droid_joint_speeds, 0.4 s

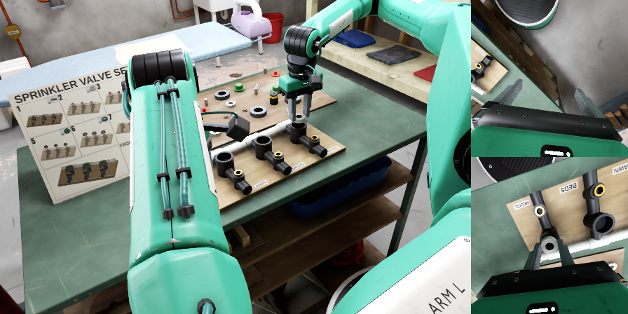R joints 95 57 -97 129 -90 86 -64, 445 -233 108, 1 0 -100, 71 71 1, 34. L joints 103 59 -86 115 103 -101 58, 500 286 240, 0 0 -100, 0 100 0, 110. Torso joints 515. Base. Camera 255 620 629, 34 -72 -61, -93 -37 -8

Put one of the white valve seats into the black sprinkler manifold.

[-0.04, 0.00, -0.02, -0.01, -0.05, -0.03, -0.01, 0.76, 0.00, 0.00, 0.00, 0.00, 0.00, 0.00, 0.00, 0.00, 0.000, 0.000, 0.000, 0.000]
